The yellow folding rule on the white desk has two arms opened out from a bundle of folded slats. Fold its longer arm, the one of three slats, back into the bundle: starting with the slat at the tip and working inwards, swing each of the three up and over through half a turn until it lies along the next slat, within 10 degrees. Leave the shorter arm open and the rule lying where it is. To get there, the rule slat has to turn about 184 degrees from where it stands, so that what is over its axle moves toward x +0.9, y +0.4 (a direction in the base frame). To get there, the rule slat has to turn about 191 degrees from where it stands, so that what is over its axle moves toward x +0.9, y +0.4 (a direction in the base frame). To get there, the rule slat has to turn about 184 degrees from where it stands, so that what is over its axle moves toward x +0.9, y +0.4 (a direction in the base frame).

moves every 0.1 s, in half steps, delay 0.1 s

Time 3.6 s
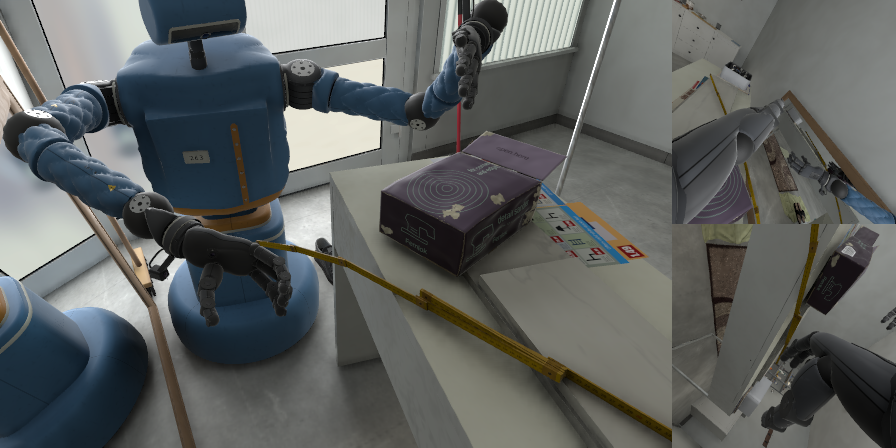C535 R469608355542517411587519545077t517500623i528594625m506594625r483594621e365573427 L533549429409526468466493594026t558397574i533360600m506350605r478356597e550596515

R521564553462454521500 L465514424522494521500
R517566560461452518500 L466516425523492522500
R515564566462452517500 L465518426524490521500
R512564574465452514500 L464522428524488518500
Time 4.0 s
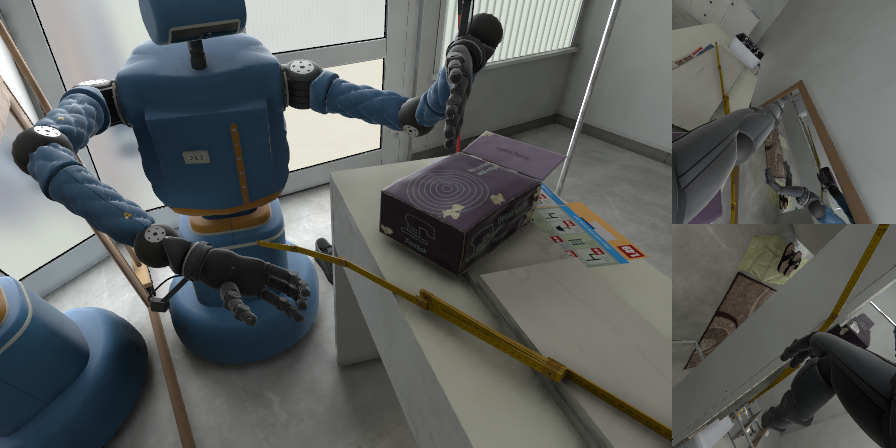C535 R475623368570501429562548562077t517500623i528594625m506594625r483594621e366580427 L526552412407516468465471589026t558397574i533360600m506350605r478356597e546595503

R509564579464450511500 L465526429525486516500i500500499
R502566584464448508500 L468530429525484516500
R500566590465446506500 L471534431524482515500i500500499
R494564595468446503500e510536503 L475538434525480514500i501496495
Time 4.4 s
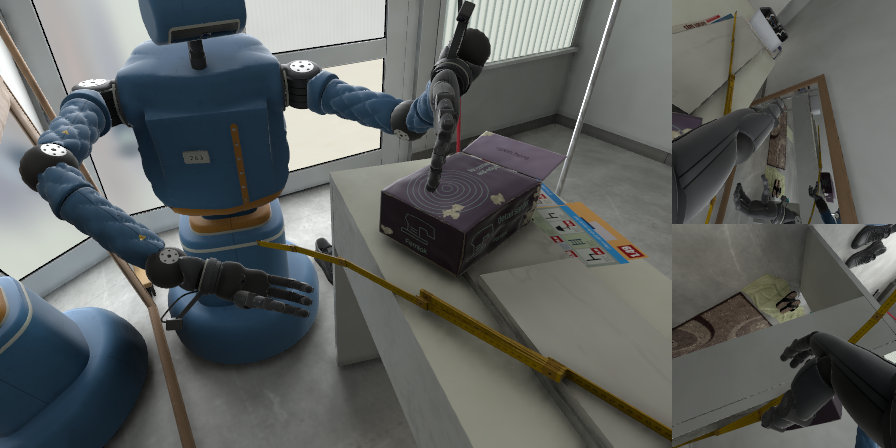C535 R478638387592492462532570564077t517500623i528594625m506594625r483594621e366588427 L519559395409510461461449577025t558397574i533362602m506350605r478356597e540593493

R487562600470444500500 L479542434526478512500
R481560603472444497500 L483544435524474511500
R475556604473444492500 L489546437523470510500
R468552606476442489500 L500548443522468507500
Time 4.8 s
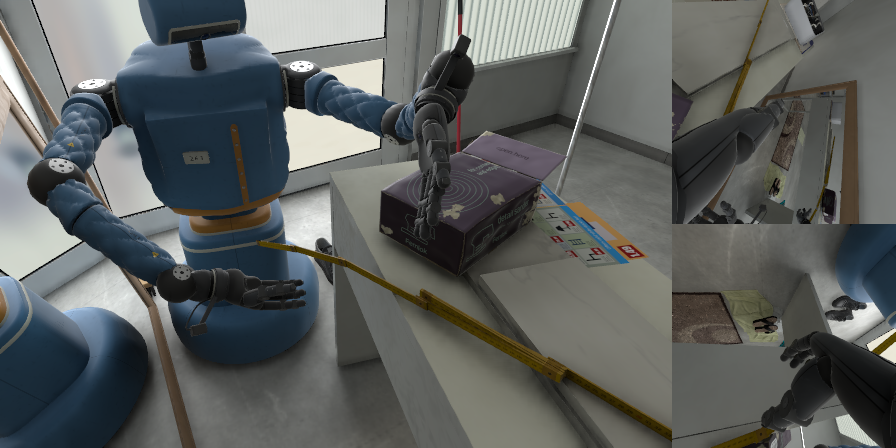C535 R475652410599487507507584554077t517500623i528594625m506594625r483594621e366595427 L516569379416511447455432558025t558397574i533361601m506350605r478356597e534592485

R460550607480442487500e508536509 L508548446521466506500
R453546607481444486500 L519546452519462504500
R448542606483444482500e499546512 L528542456516460502500
R441540603488442479500e498552513 L540534463510460500500
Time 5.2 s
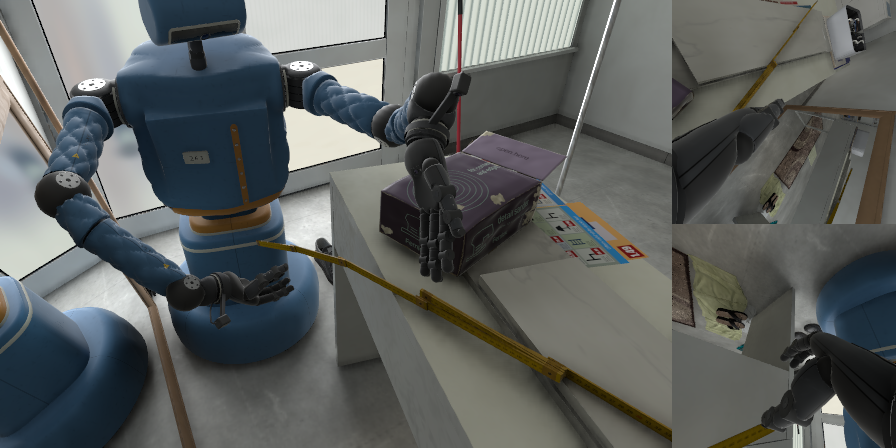C535 R465663436585482550496592540077t517500623i528594625m506594625r483594621e366603428 L520581367432517428446423533025t558397574i533360601m506350605r478356597e528590479

R435534597491444478500 L547528470507460498500
R444524578494454481500 L543518480505466496500
R459516559496466485500 L532506487502474497500
R476508535499480492500 L516502495
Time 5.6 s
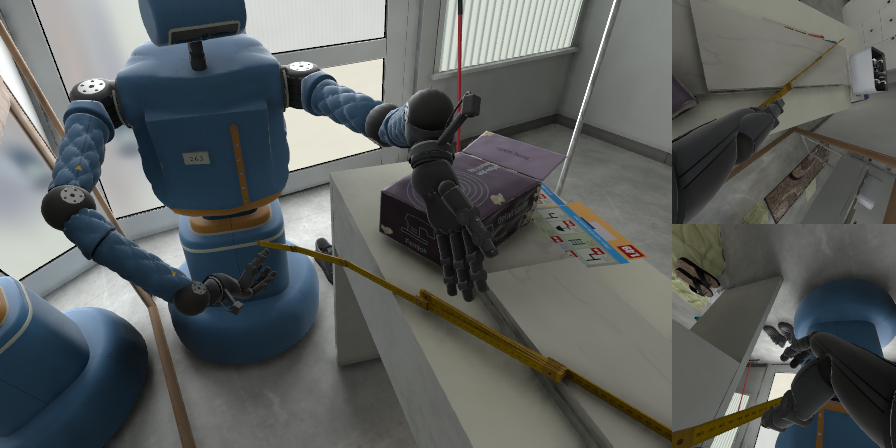C535 R452670455556475579496594533077t517500623i528594625m506594625r483594621e364611430 L530587359454522414438422513025t558397574i533360601m506350605r478356597e524589476

L503500500500496500500
hold
hold
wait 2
R499496502 L496496505
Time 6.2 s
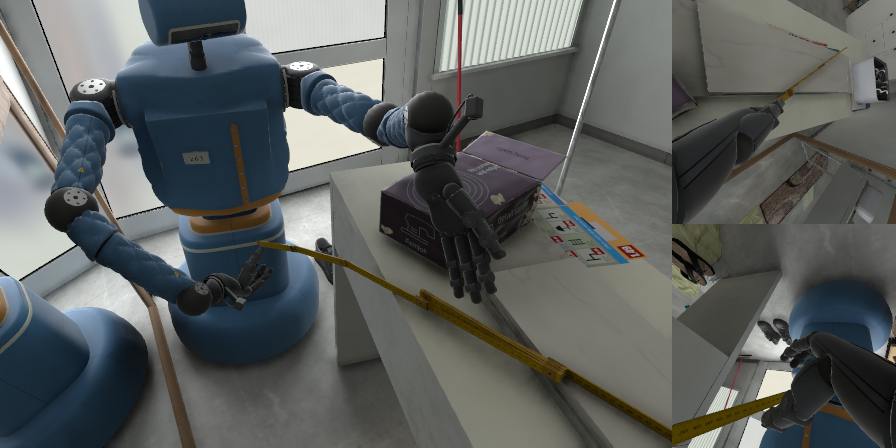C535 R450671458551474582496594533077t517500623i528594625m506594625r483594621e365613431 L532587359457522412438423511026t558397574i533360601m506350605r478356597e523588475

R498494503 L495494506
hold
hold
hold
Le497490498
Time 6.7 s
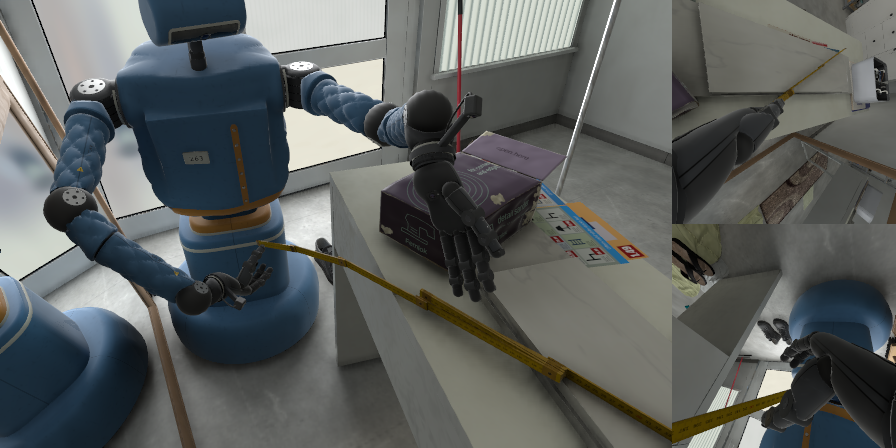C535 R450671458551474582496594533077t517500623i528594625m506594625r483594621e364613431 L532587359458522412438423510026t558397574i533360600m506350605r478356597e524588475

Le503480502
R499496502 L498494503e506476505
Le505476504
Le502476504
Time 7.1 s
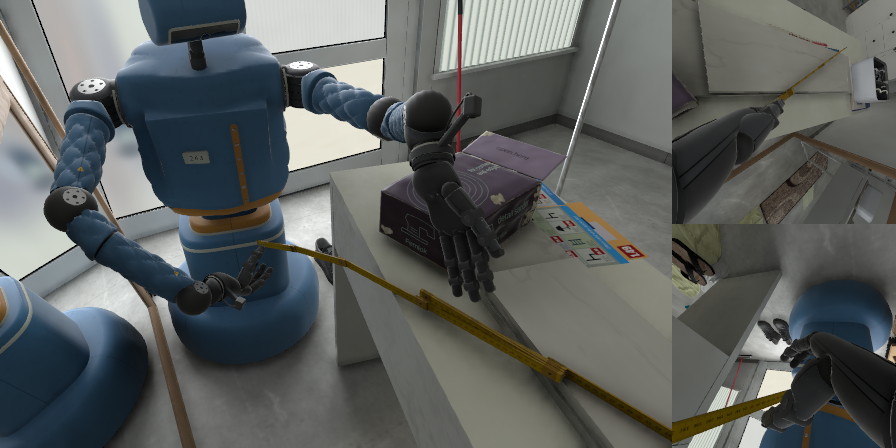C535 R450671458551474582496594533077t517500623i528594625m506594625r483594621e364613431 L532587359458522412438422510026t558397574i533360600m506350605r478356597e526585477

Le500474503
Le500476503
Le499476502
Le497476500
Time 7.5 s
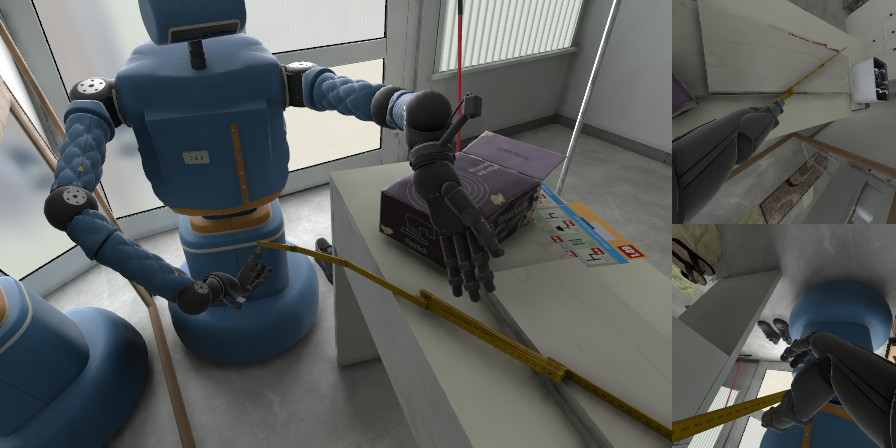C535 R450671458551474582496594533077t517500623i528594625m506594625r483594621e364613431 L532587359457522412438422511026t558397574i533360600m506350605r478356597e528579479

Le494476501
Le493476500
Le492478497
Le491480496
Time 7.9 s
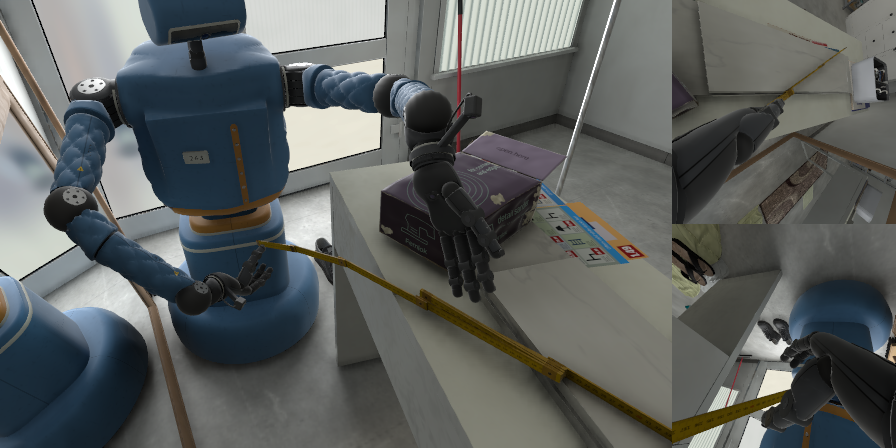C535 R450671458551474582496594533077t517500623i528594625m506594625r483594621e364613431 L532587359457522412438422511026t558397574i533360600m506349605r478356597e528573480

Li500497496e490478497
L496494505
hold
hold
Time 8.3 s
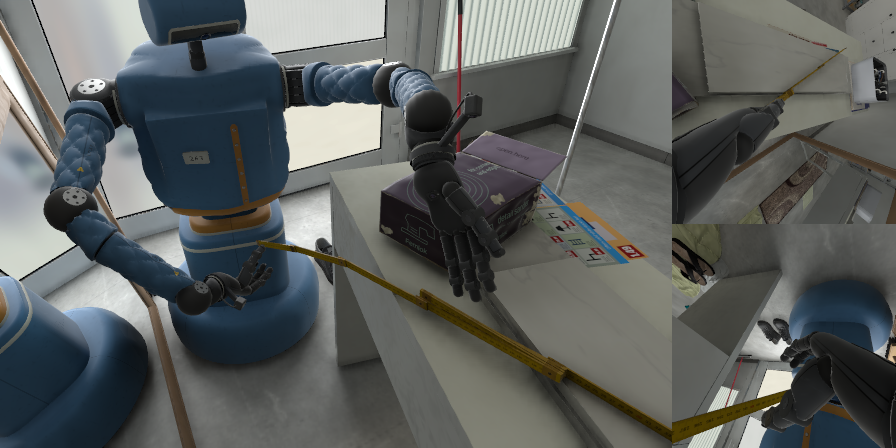C535 R450671458551474582496594533077t517500623i528594625m506594625r483594621e364613431 L532587359457522412438422511026t558397574i533360600m506349605r478356597e528568481

hold
L494506501
L491514498
L491516498
L493514502
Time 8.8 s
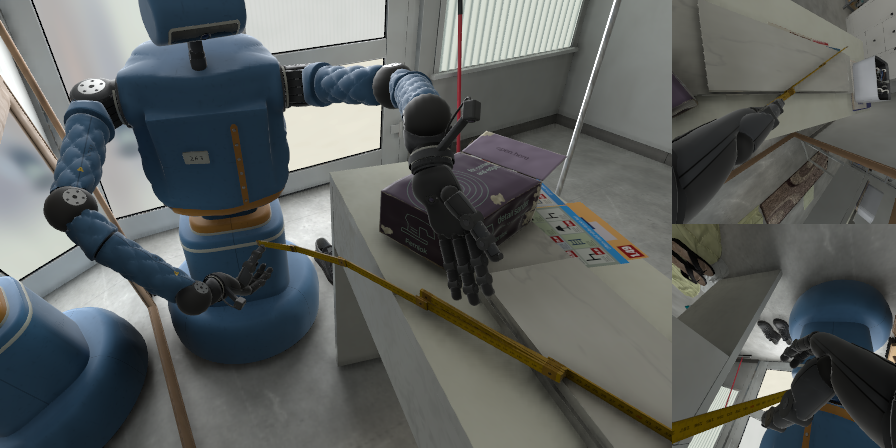C535 R450671458551474582496594533077t517500623i528594625m506594625r483594621e364613431 L531589358457522412438422510026t558397574i533360600m506349605r478356597e528569481

L496510505
L498508503
L498506503
L498508503r500499499
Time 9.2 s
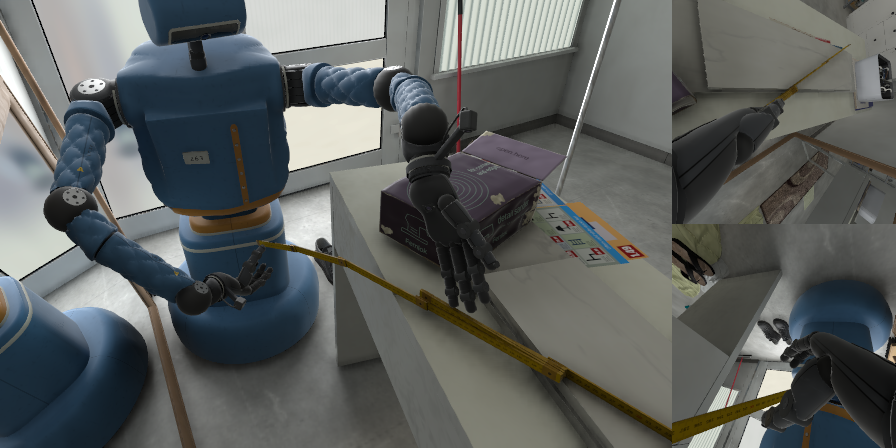C535 R450671458551474582496594533077t517500623i528594625m506594625r483594621e364613431 L531592358457522412438422511026t558397574i533360600m506349605r478356598e529571481

hold
Lr500499498
Lr500499498
hold
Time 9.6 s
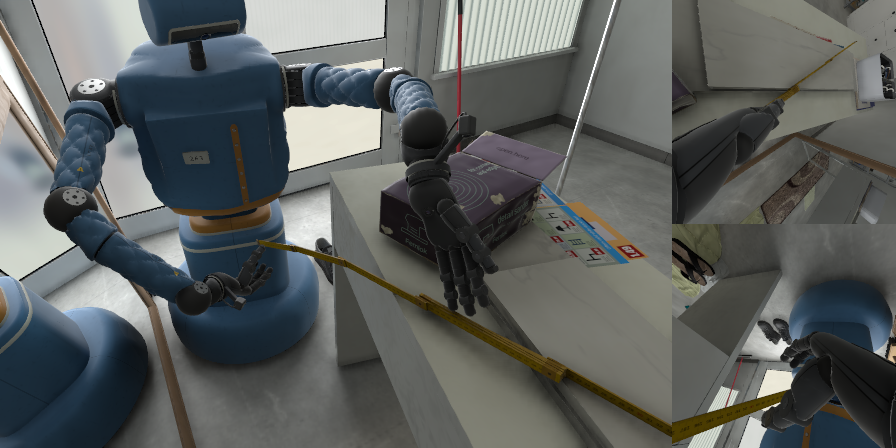C535 R450671458551474582496594533077t517500623i528594625m506594625r483594621e364613431 L531594358457523412438422510026t558397574i533360600m506349605r478356598e529571481

hold
hold
Lr500499500
R501494508 L498498503r500500501
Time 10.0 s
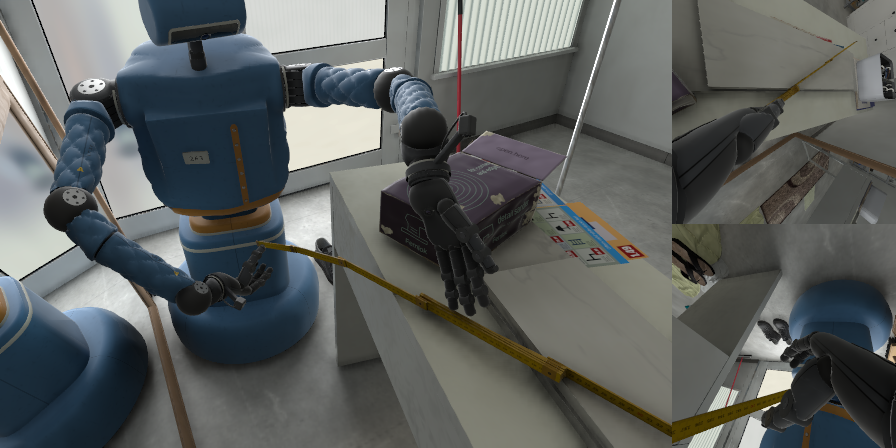C535 R450671458551474582496594533077t517500623i528594625m506594625r483594621e364613431 L531593358457522412438422510026t558397574i533360600m506349605r478356597e529571481

R508490526 Lr500500499
R515486536 L498500503r500500499e492500494
R516484539 L498502503r500499498
R516484539502500501500 L498500503498500499500r500499499
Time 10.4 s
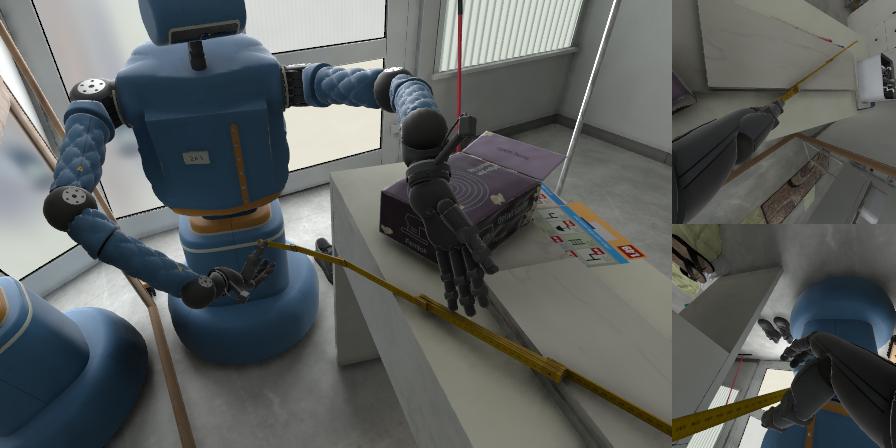C535 R452669463551474582496594533077t517500623i528594625m506594625r483594621e365612431 L531594358457523412438422510026t558397574i533360600m506349604r478357598e529571481

R520486537
R518490529503500502500
R509494514508500506500
R500498503515502514500e519504504
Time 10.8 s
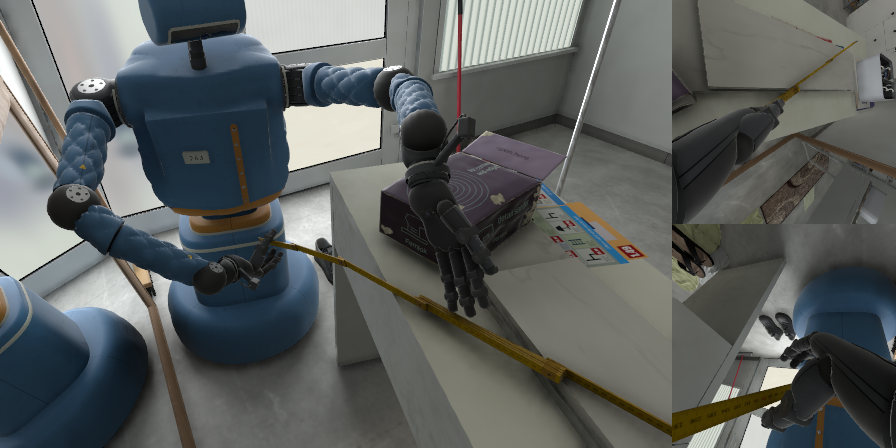C535 R456667471552473581495594534077t517500623i528594625m506594625r483594621e367612431 L531594358458522412437423511026t558397574i533360600m506349604r478357598e529571481

R500500497520502520500 Li500500499r500498498
R498494499522500524500e513518510
R492482507526498525500 Li500500499r500497497
R487470510528498523500 Li501496495
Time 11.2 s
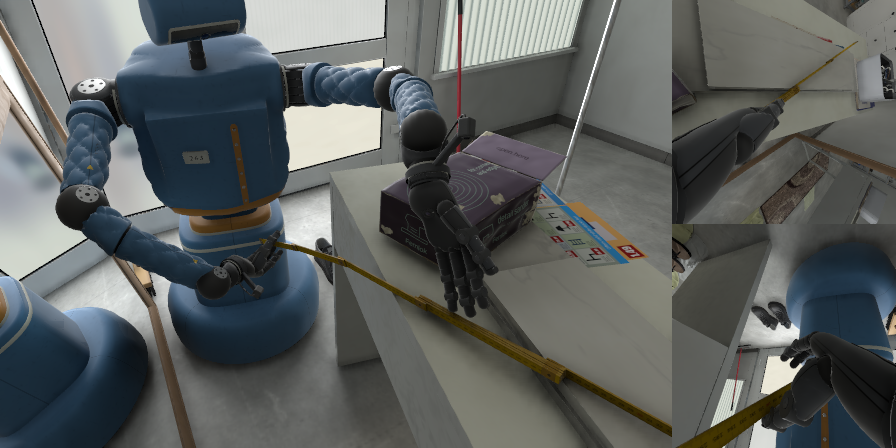C535 R457667470556470577482587547078t516499623i528594625m506594625r483595621e370613432 L531594358458522412437423510025t558397574i533362602m506349604r478357599e529571481

R486462512528498523500t502501501 Lr500497496
R487458510526496525500t503501501r500498500 Lr500498497
R488458509528496523500 Lr500501501
R490458507528496523500t504503501r500497500
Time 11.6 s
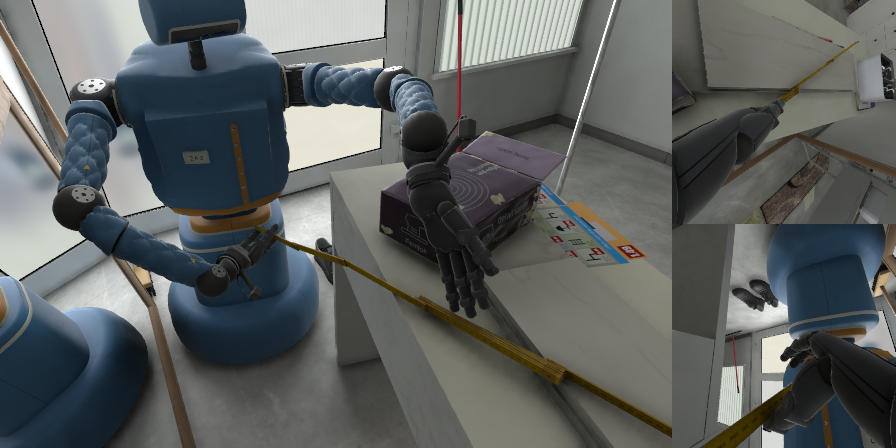C535 R454659472561465571468571563079t514498623i528594625m506594625r483596621e369612432 L531595358458522412437423511026t558397574i533361601m506349604r478354595e529571481

R491456506529496524500t505503501
R493462502523498520500r500497500
R496480502513498510500t505503501r500497501
Rt504504501r500497501
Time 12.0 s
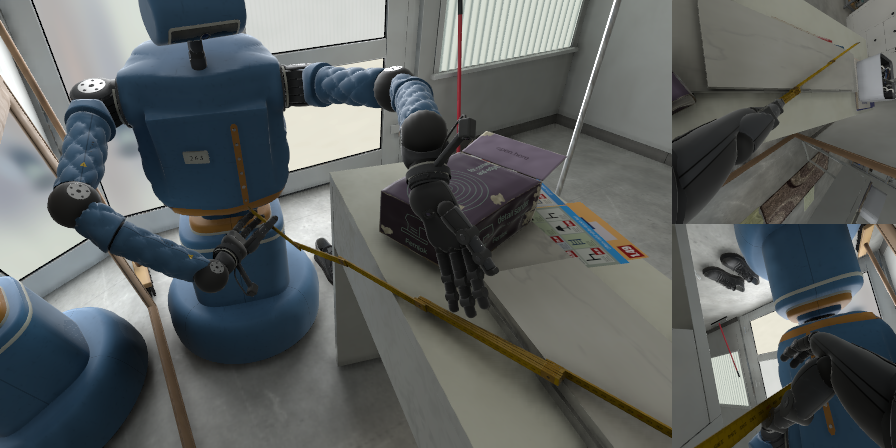C535 R453651473566463565456552574079t516498623i528594625m506594625r483595621e367610431 L531594358458522412438423511026t558397574i533361601m506349604r478356597e529571481

Rr500496501
Rt501504501m500499500r500499500
Rt501507501i500497500m500498500
Rt501511501i500495501m500497500
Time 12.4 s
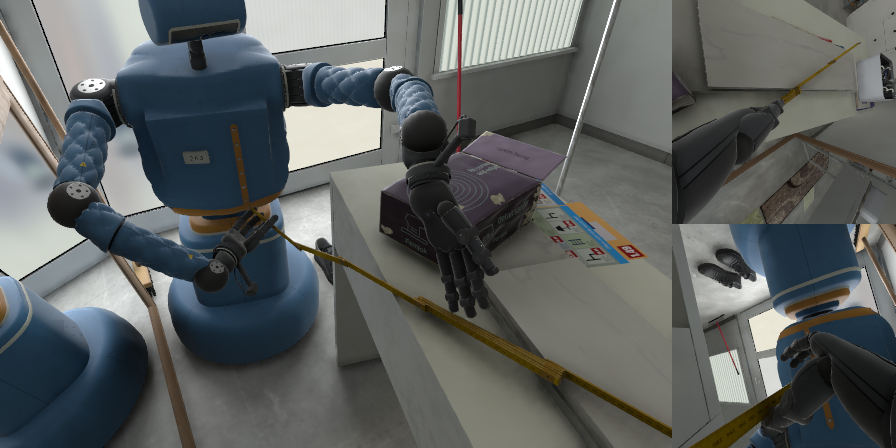C535 R453650473566462565456550574079t517498624i528594625m506594625r483595621e368610431 L531594358458522412437423511026t558397574i533360601m506349604r478356597e529571481

R496500502t501512501i500495501m500497500
Rt501508500i500497500
Rt502504500i500500499r500498500
Rt502501500i500502499
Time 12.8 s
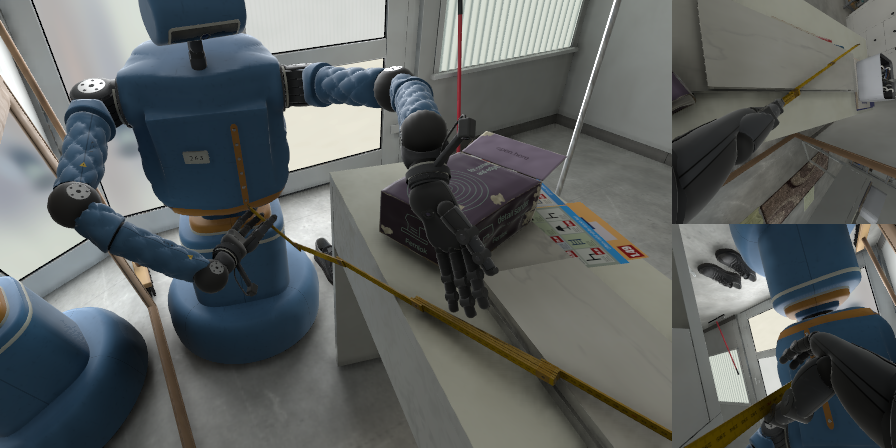C535 R453650473566462565456550574068t515505624i527588626m506591625r483597621e367610431 L531594358458522412437423511026t558397574i533360601m506349604r478356597e529571481

Rt502499500i500503500m500501500
Rt502498500
R497496500498500506500i500502500 L498490503
R497496500494502511500t502499500m500501500 L499484504
R497494498491502516500e489486494 L498480506
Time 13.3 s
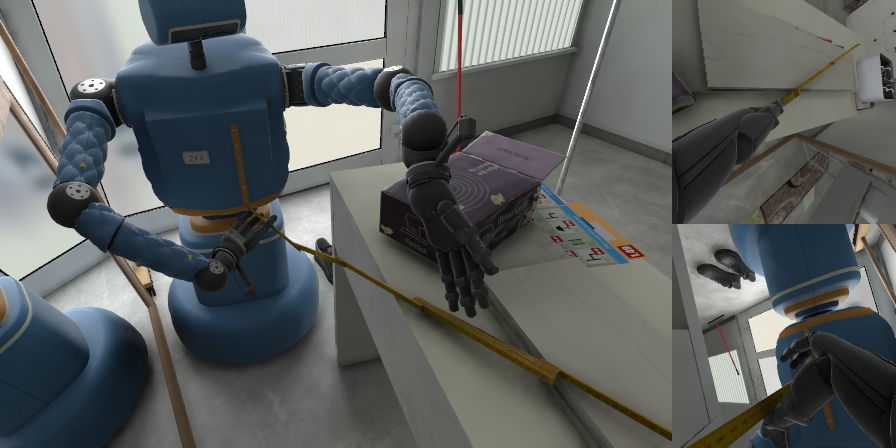C535 R452650473567464565455550574073t515502624i528591625m506591625r483597620e367609430 L531594358458522412437423511026t558397574i533360601m506349604r478356597e529571481

R494492498489502522500t501499500 L501480506
R494488498491502526500 L499482504
R497486498494502525500e498472493 L499486504
R497484498498502526500e496482495 L499490504
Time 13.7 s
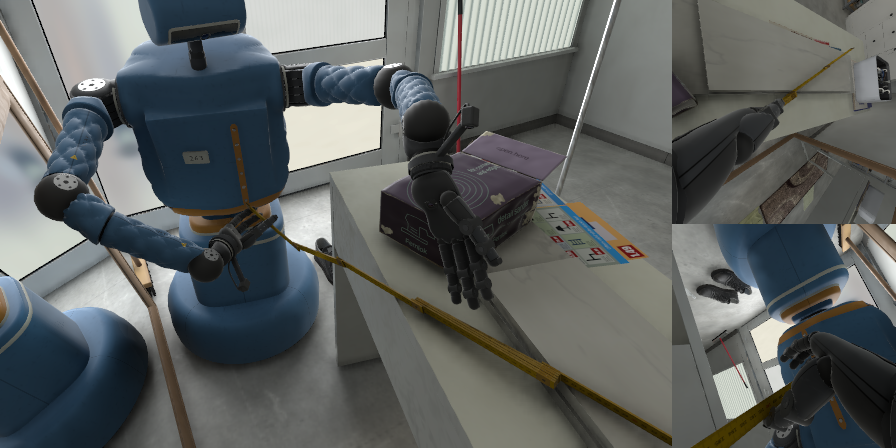C535 R452650472572479566449548571075t515500623i528592625m506592625r483597620e365603428 L531590359458522412437423511026t558397574i533360600m506349604r478356597e529569482

R497480498500502527500e501480496 L498494503
R498476499505500524500i500501500e508480499
R501474498512500521500
R502474497517500520500
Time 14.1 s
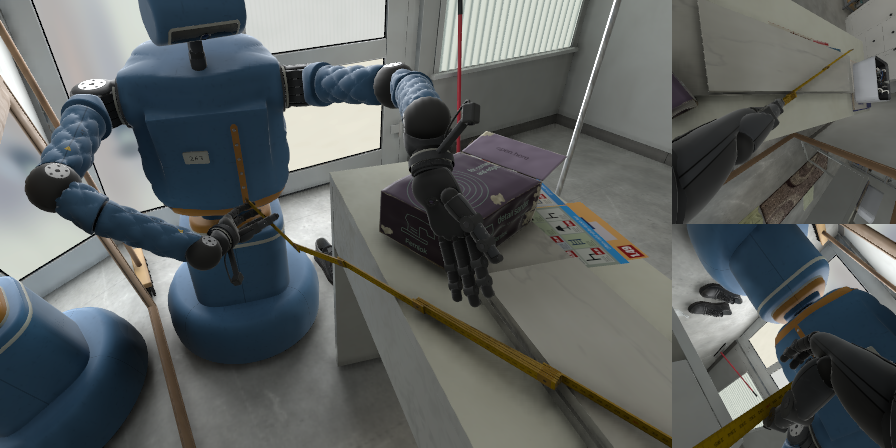C535 R452646472575494565441539571076t515500623i528592625m506592625r483597620e364597427 L532589359458522412437423511026t558397574i533360600m506349604r478356597e529569482

R504472495521500518500
R505470494522500517500
R505472494522500517500 Li500497496
R506472492522500517500
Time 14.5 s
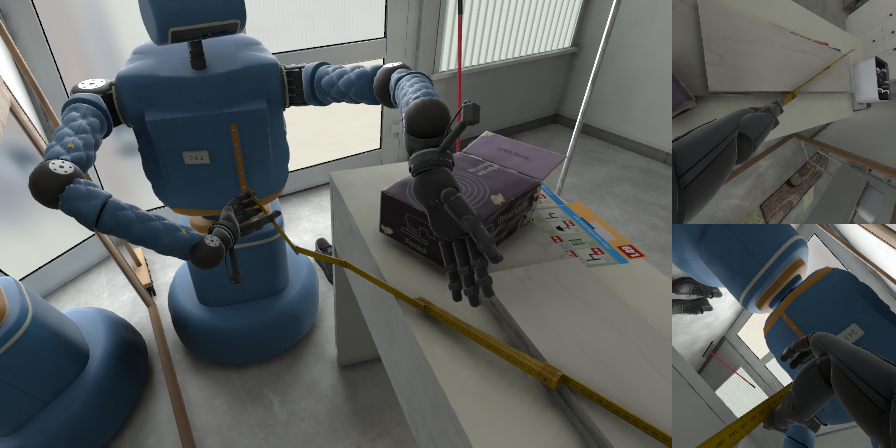C535 R453641470576496565437520575076t514500623i528593625m506592625r483597620e367596427 L532590359458522412437423511026t558397574i533360600m506349604r478356597e529569482

R506474492522500517500
R507474490522500517500
R508474489521500516500
R507478490518500513500
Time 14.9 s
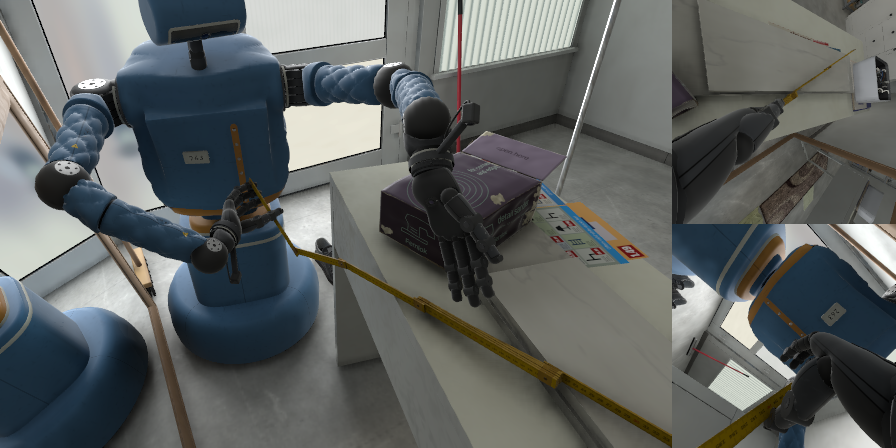C535 R455635468577495564436499577076t514499623i528593625m506592625r483597620e369597428 L532590359458522412437423511026t558397574i533360600m506349604r478356597e529569482

R503484492514500511500
R501492496510500507500
R500496500
hold
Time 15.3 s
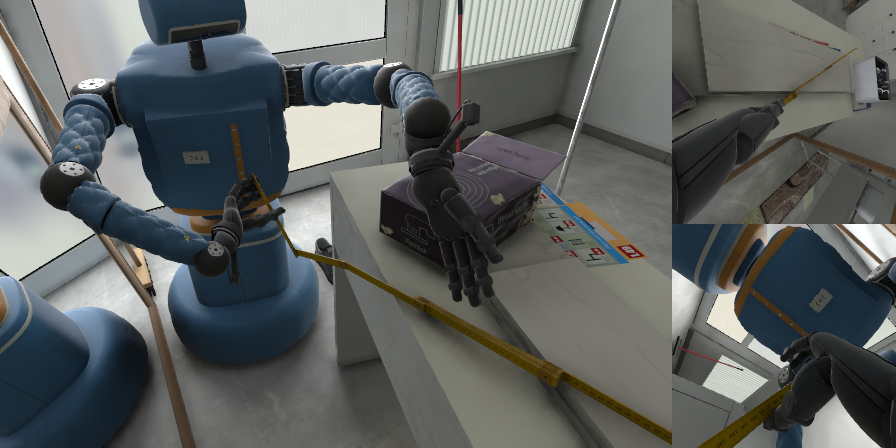C535 R456632466577495563436487576076t514499623i528593625m506592625r483597620e370598428 L532590359458522412437423511026t558397574i533360600m506349604r478356597e529569482

hold
R500496497505498504500
R502492491510498510500e519504504 L498496503
R503488482515498514500 L499496504
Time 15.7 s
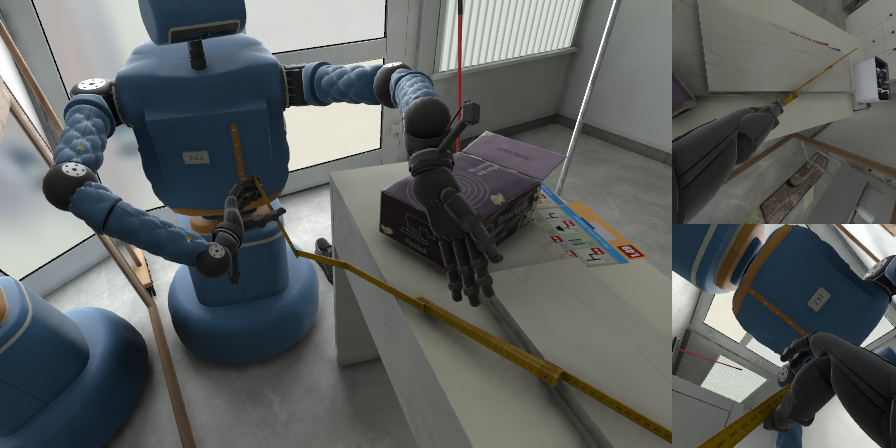C535 R457632465577495564436484575076t514499623i528593625m506592625r483597620e371599429 L532590359458522412437423511026t558397574i533360600m506349604r478356597e529569482

R504486478518496516500 Lm500498498
R500486473520494517500 L498494503
R496482469520494517500e514528511 L498494503m500498497
R496482469518494519500e514528511 Lm500498497
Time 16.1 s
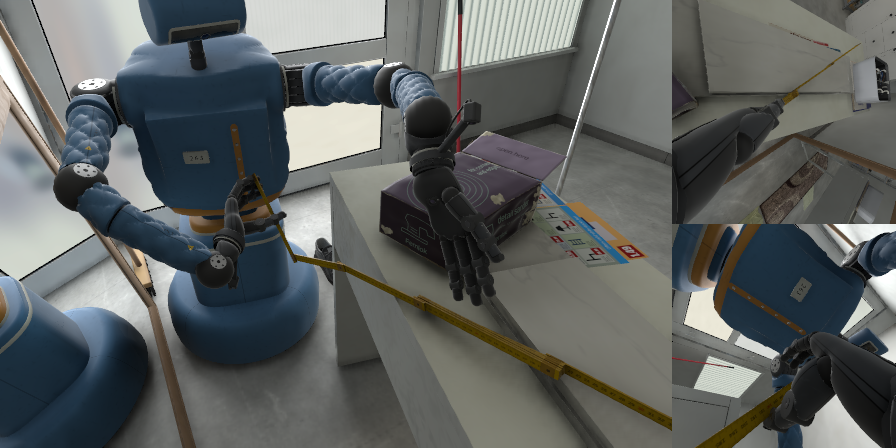C535 R457629459575496566437467570076t514500623i528593625m506592625r483597620e375600430 L532589359458522412437423511027t558397574i533360600m506347602r478356597e529569482

R497484468518492519500 L496496505m500499499
R500482467518492516500 Lm500501500
R498484469517494518500 L499494504
R499488474514496515500e524526515
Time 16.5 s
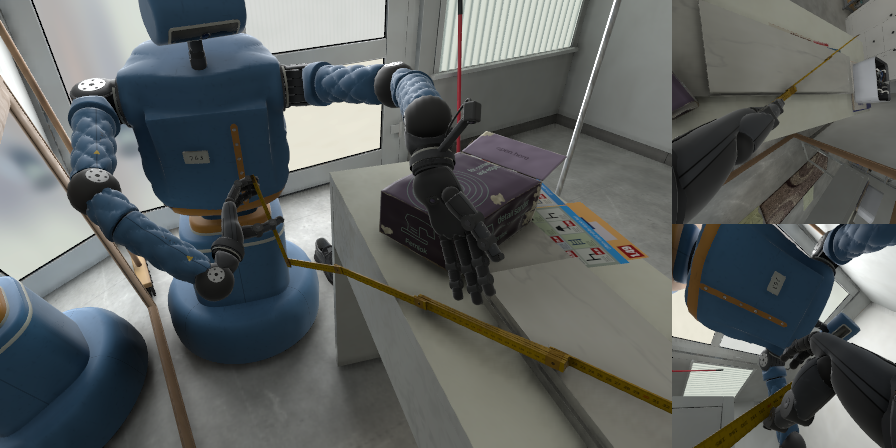C535 R457626452571497570438450561076t515500623i528593625m506592625r483597620e379604432 L532589359458522412437423511027t558397574i533360600m506347601r478356597e529569482

R500492483512496511500e521528516
R499494492
R498496499503500502500
R498496503
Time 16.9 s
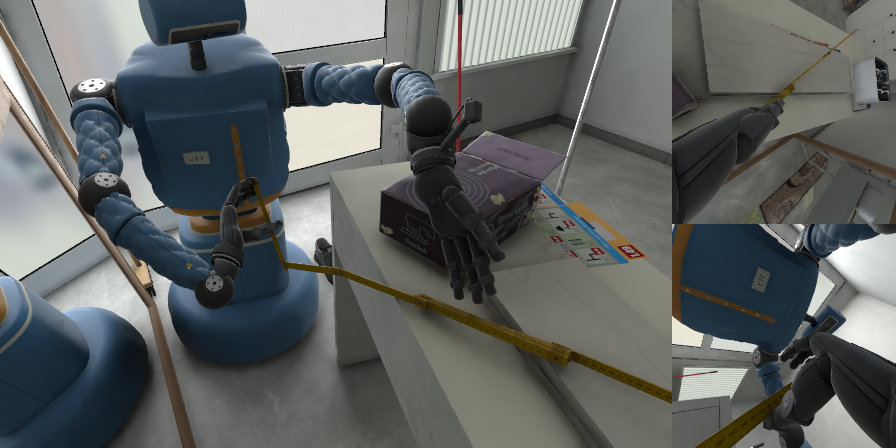C535 R457625448570497571441442556076t515500623i528593625m506592625r483597620e382607434 L532589359458522412438423511027t558397574i533360600m506348601r478356597e529569482

hold
R496496502
R495492496505498504500 L495498504
R497488490508496509500 L494500505
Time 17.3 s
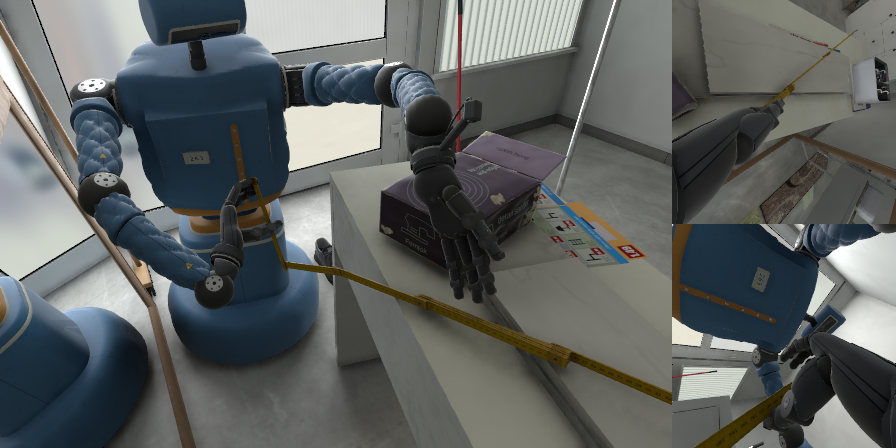C535 R457625448570497571441442556076t515500623i528593625m506592625r483597620e382607434 L532589359458522412438423511027t558397574i533360600m506348601r478356597e529569482

R501484486512496511500e522522517 L494504505
R503480482515498514500e521526518 L495506504
R506476485516500515500e514522515 L495506504
R507474490516502515500e508516509 L496504502i500500499
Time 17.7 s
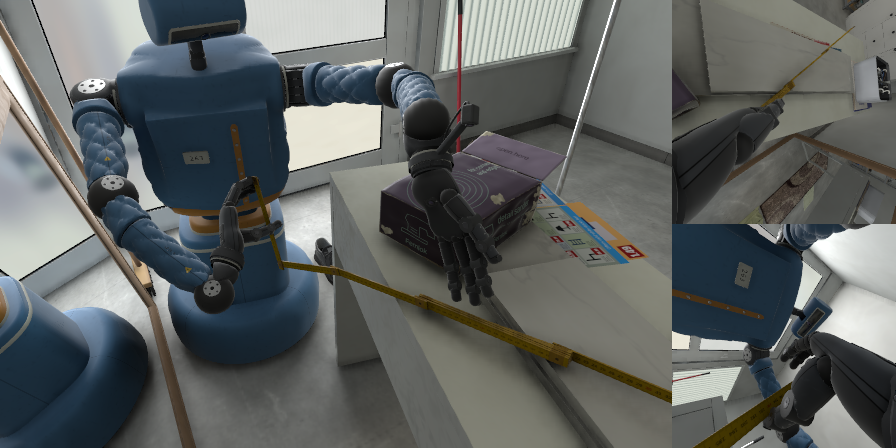C535 R458621444569497573445432549076t515500623i528593625m506592625r483597620e385609436 L532590360458522412438423511027t558397574i533360600m506348601r478356597e530569482

R508478493513502512500e507512508 L496504502
R504482495510502510500e506510505 L496502502i500500499
R500488500 Li501496495
R497492500503500502500
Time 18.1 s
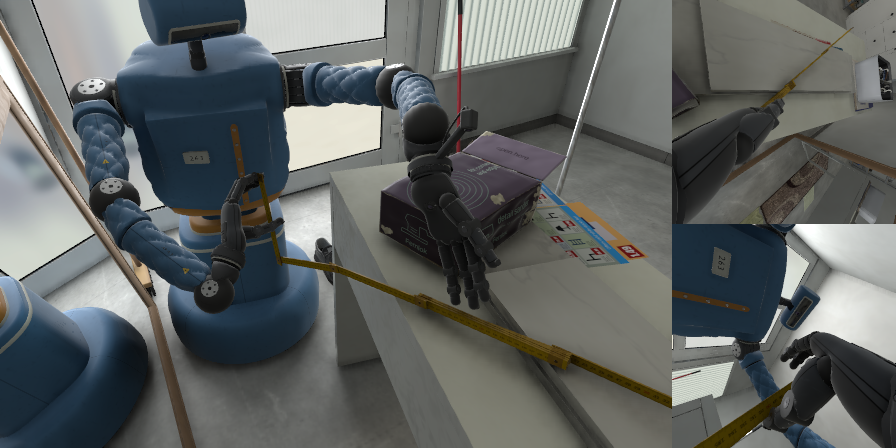C535 R460618441570496572452424543076t515499623i528593625m506592625r483596620e384611437 L532592359458522412437423511026t558397574i533362603m506348601r478356597e530570482

hold
L496498505
R496496505
L498496503
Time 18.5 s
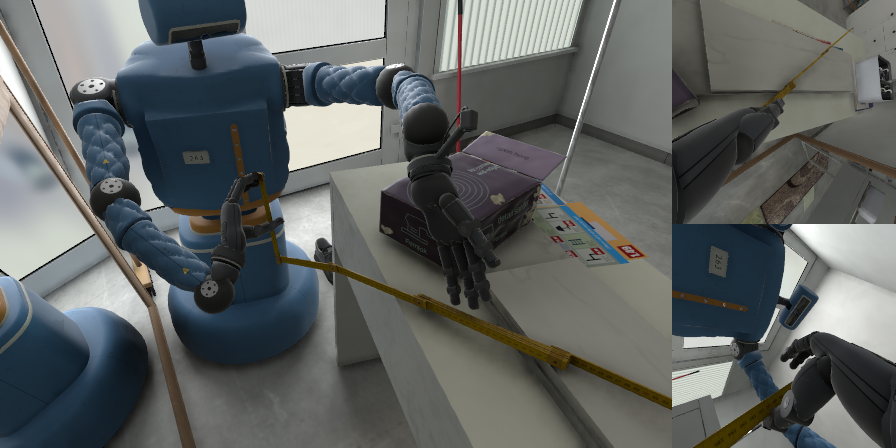C535 R460617441569496572452423543076t515499623i528593625m506592625r483596620e385611437 L531592360458522412438423511026t558397574i533361601m506348601r478356597e530570483

hold
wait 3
R495496506
hold
hold
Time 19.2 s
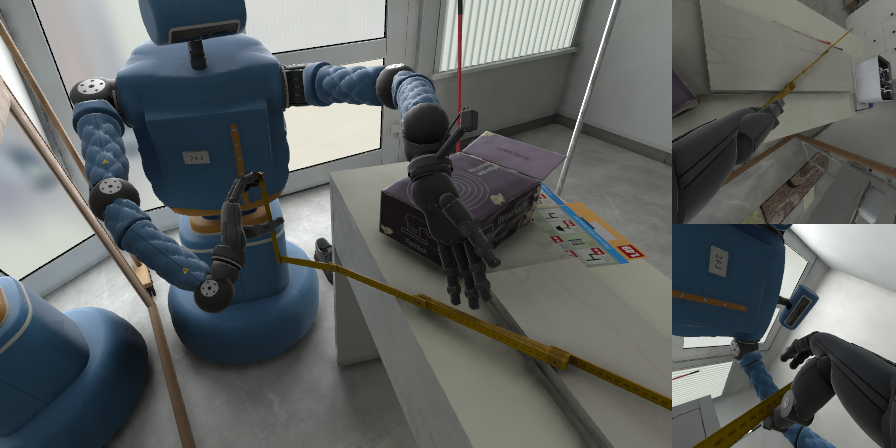C535 R460617442569496572452423543076t515499623i528593625m506592625r483596620e384611436 L532592360458522412438423511027t558397574i533361601m506348601r478356597e530570483

R496496502
hold
L496496502
R499498502502504501500 L493498502
R500498500503504502500 L492498501
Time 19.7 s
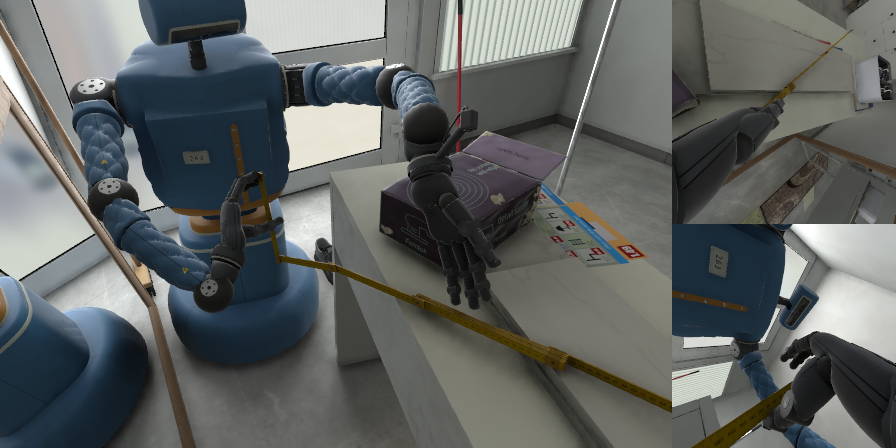C535 R460617442570496572452423543076t515499623i528593625m506592625r483596620e384611436 L531592359458522412438423511027t558397574i533360601m506348601r478356597e530570482

R500500500506504502500e504520508 L490498500
R503494500506504505500 L493500500
R504484495511504508500 L494504501
R505474494513504512500 L496506505
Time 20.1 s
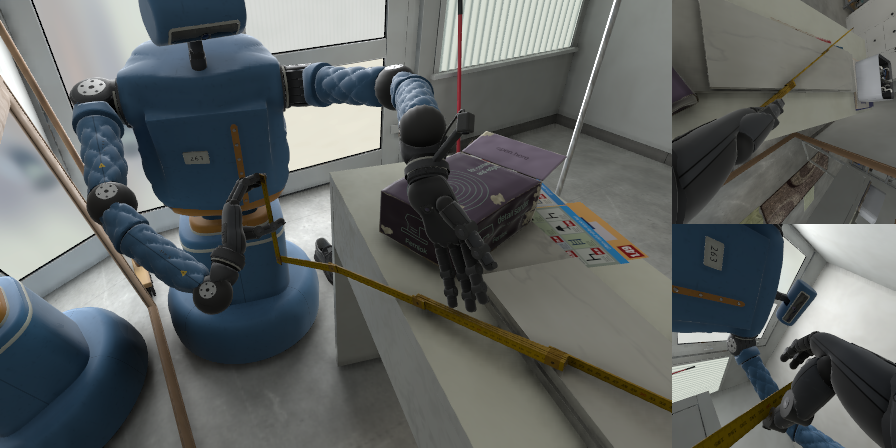C535 R462617441572495569455420541076t515499623i528593625m506592625r483596620e382614437 L530593359458522412437423511027t558397574i533360601m506348601r478356597e529570482

R506476495513504512500 L496508505
R509472492515502514500 L498508503
R511468488518502516500 L498506503
R512464487518502519500 L498506503
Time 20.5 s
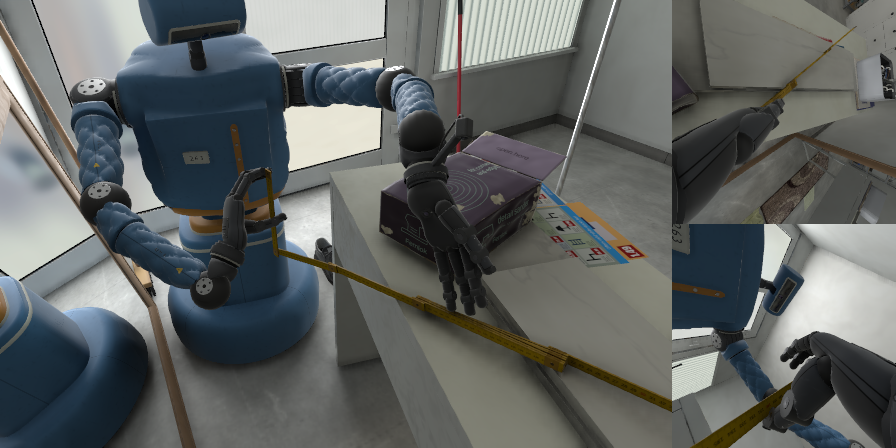C535 R464612438574495567465412533076t515499623i528593625m506592625r483596621e380613435 L530595359458522412437423511027t558397574i533360601m506348601r478356598e530571482

R514464485518502519500 L496506502
R514468485517502518500 L498506503i500497496
R512474487515502516500 L498506503
R512484487516504515500 L498506503r500499498
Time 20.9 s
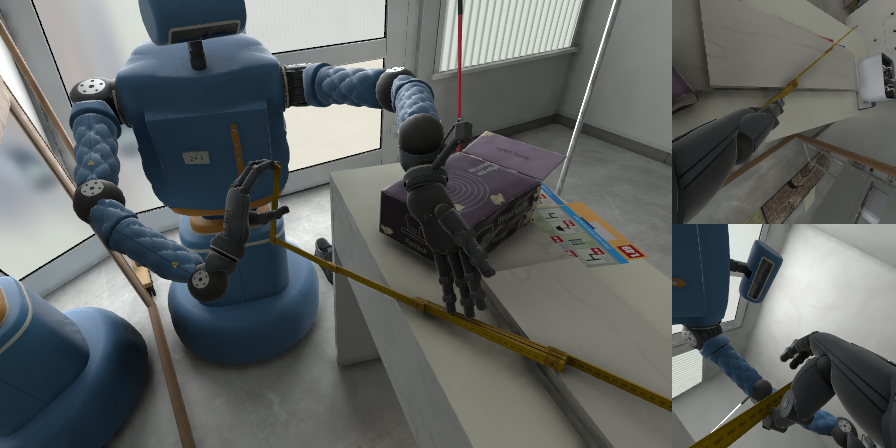C535 R468605435575497566478405521076t516499623i528593625m506592625r483596621e378611434 L530596359458522412437423511027t558397574i533360600m506348601r478357598e530572482

R514498485518504516500 Lr500498498
R516506485517502518500 L498502503
R519506484517502518500
R516508485517502518500 Lr500498497
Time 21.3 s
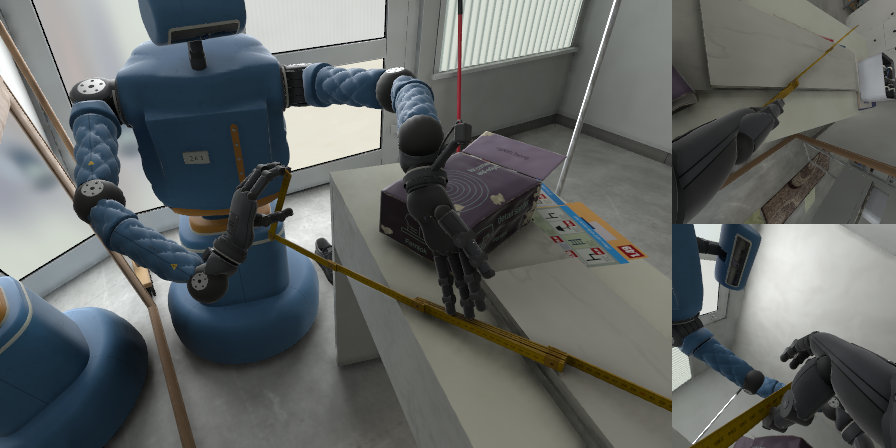C535 R472605431577498564490401509076t515499623i528593625m506592625r483596621e378611434 L530597359458523412437423511027t558397574i533360600m506348601r478357598e530572482

R515510486518504519500
R515510486516504519500 Lr500497496
R515512486516502519500 Lr500497497
R515512486517502518500 L499500504r500497496
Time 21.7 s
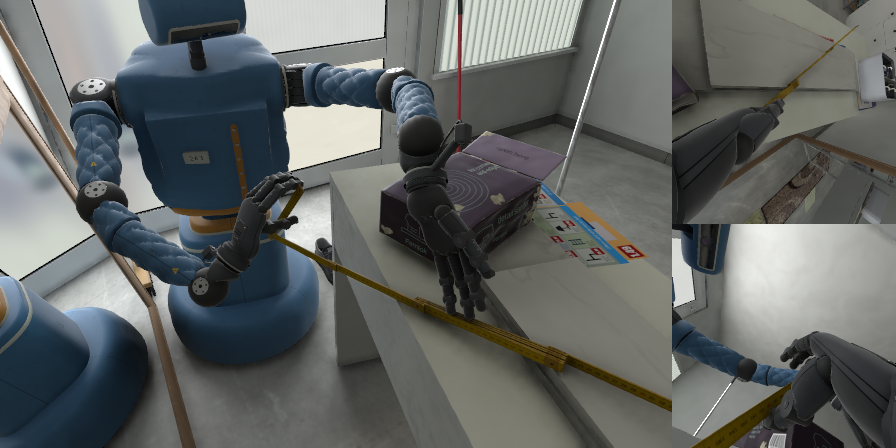C535 R476608427578501563504400497076t515499623i528593625m506592625r483596621e379612434 L530597359458523412437423511027t558397574i533360600m506348601r478357598e530572482

R514512488517502518500
R510510490512502514500 Lr500496496
Lr500498498
Lr500497496
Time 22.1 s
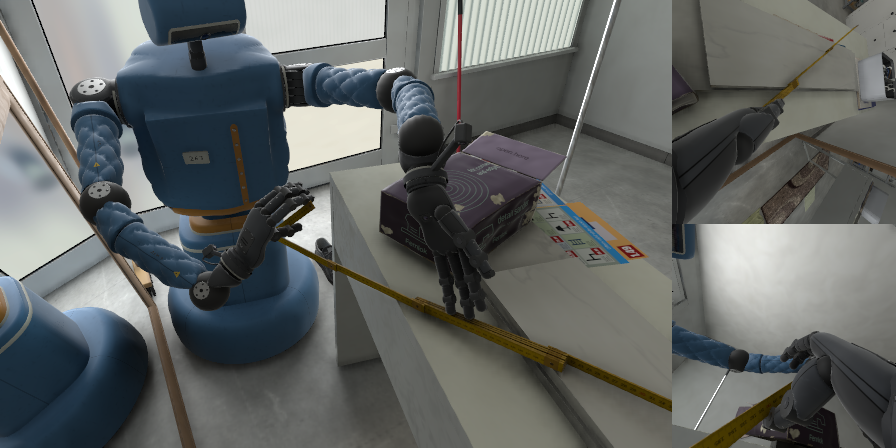C535 R479611424578504562515402487076t515499623i528593625m506592625r483596621e380612435 L530597359457522412437423511027t558397574i533360600m506348601r478357598e530572482

R498496503502500501500 Lr500496496
hold
hold
R502504497507500508500 L499504504r500496495
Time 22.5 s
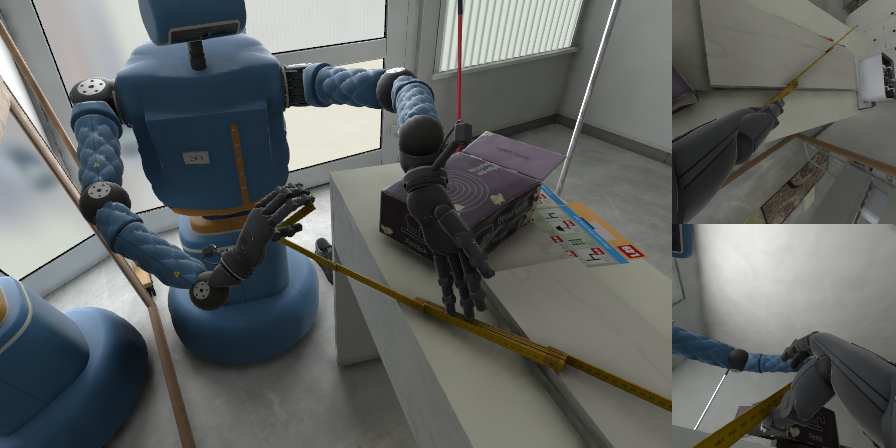C535 R479611424578504562515402486076t515499623i528593625m506592625r483596621e380613435 L530596359457522412437423511027t558397574i533360600m506348601r478356598e530572482

R508512493512502514500 L501506506
R510514493514502515500 L501508506r500496494
R509514492512502514500
R505508496504502505500 L500508503r499495494
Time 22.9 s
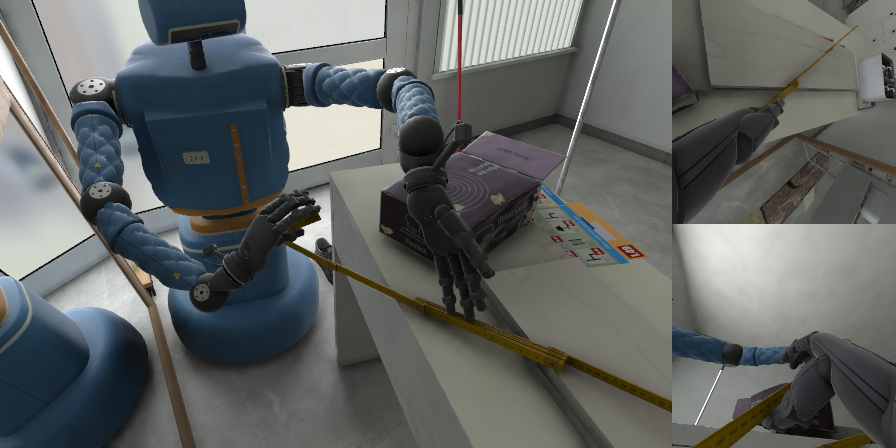C535 R481614422578506562524405479076t515500623i528593625m506592625r483596620e380613435 L530597359458522412437423511027t558397574i533360600m506348601r478357598e531572483

R500502503491504496500 Lr500496495
R498500506485508494500m500502500 Lr500496495
R496498505486510495500t501499500i500501500r500498500 Lr499495494
R496496502491508496500 Lr500495495
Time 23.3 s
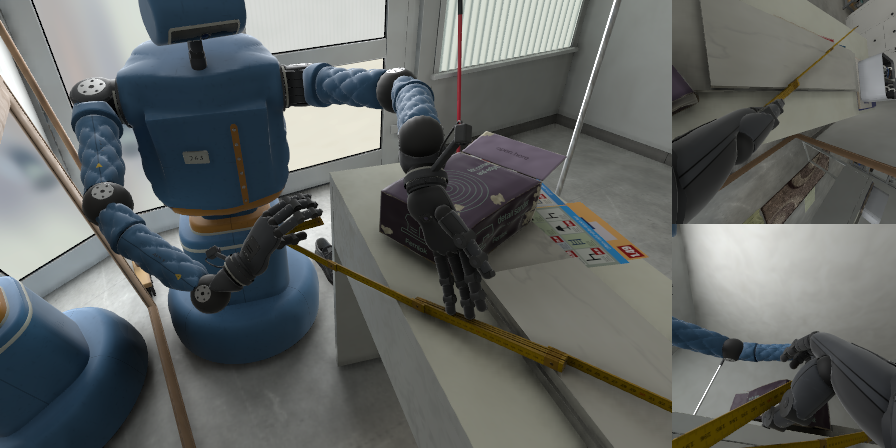C535 R482616422581508558521404484076t516500624i528593625m506593625r483595621e381614436 L530597359458522412437423511027t558397574i533360600m506348601r478358598e530572482

hold
R498498503500500500500 Lr499494492
hold
L498498503500500500500r499493491
